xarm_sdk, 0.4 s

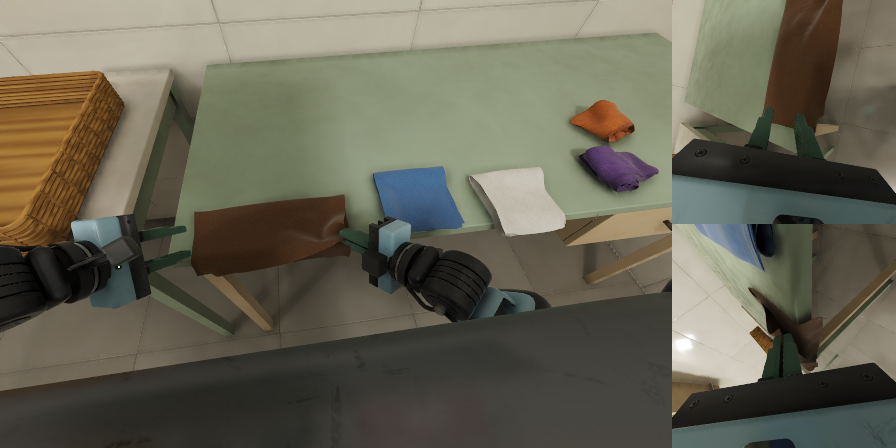R 434 -66 832, 69 57 -44, -55 3 -83, 2. L 430 214 887, 58 -42 -70, -77 -1 -64, 30. Base. Head -8 58. Camera 187 -9 1281, 52 -7 -85, -14 -99 0
right.set_servo_cartesian([434.1, -66.4, 831.8, -117.8, 19.5, -60.2])
right.set_gripper_position(14)
left.set_servo_cartesian([430.5, 213.6, 887.3, -137.7, -19.3, -106.0])
left.set_gripper_position(232)
base.move(0.0, 0.0, 0.0)
head.move(-8.0, 58.1)

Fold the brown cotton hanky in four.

right.set_servo_cartesian([434.5, -66.6, 832.1, -117.7, 19.5, -60.1])
right.set_gripper_position(0)
left.set_servo_cartesian([465.7, 170.9, 904.8, -150.4, -18.4, -99.6])
left.set_gripper_position(279)
head.move(-7.9, 58.0)
